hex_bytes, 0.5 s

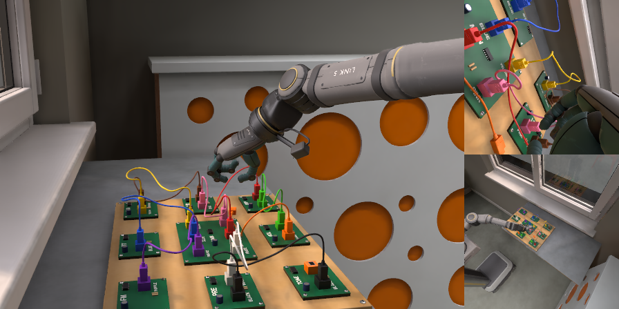R 0 250 894, -5 88 46, -100 -1 -9, 8, tips 15 25 90, 15 54 92, 5 37 62. Base. Camera 1133, 0 22 98, 100 1 0

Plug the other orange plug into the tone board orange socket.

85E8048A98028017F5E6D800800800800800800800800800800800800
